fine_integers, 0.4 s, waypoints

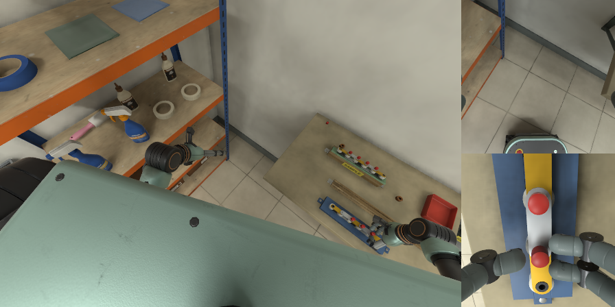R 308 -533 899, 3 1 -100, 91 -42 2, 18, tips 0 -18 129, 12 17 131, -12 16 130. L 393 203 1095, 60 -17 -78, -2 -98 20, 126, tips 0 75 145, 12 -74 147, -12 -74 147. Base. Camera 112 17 1687, 44 13 -89, 29 -96 0
30773,-53270,89891,26394,16925,434,1753,0,-1850,12909,1151,1650,13071,-1152,1576,12985,39295,20335,109506,27920,680,9338,12610,0,7514,14544,1152,-7407,14654,-1151,-7407,14654,0,0,0

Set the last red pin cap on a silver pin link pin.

30735,-53279,91283,26392,16924,438,1994,0,-1991,12908,1152,1909,13065,-1152,1759,13083,39284,20339,109511,27902,688,9339,12610,0,7516,14543,1151,-7410,14652,-1152,-7410,14652,6,8,1
